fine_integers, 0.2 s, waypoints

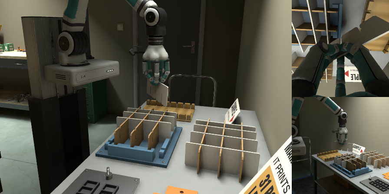R 511 26 192, 1 1 -100, 57 82 1, 11, tips 0 -10 145, 10 -3 147, 9 13 146, -8 13 146, -11 -3 147. Base. Camera 1022 -810 416, -53 80 -28, 83 56 0
51053,2602,19203,9314,29938,177,1146,0,-973,14525,1040,-297,14748,896,1334,14586,-838,1291,14636,-1078,-333,14715,0,0,0

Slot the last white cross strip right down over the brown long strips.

52206,-1658,19213,6774,30500,179,0,0,-731,14391,476,102,14399,702,944,14442,-609,815,14416,-677,66,14420,-5,-2,0
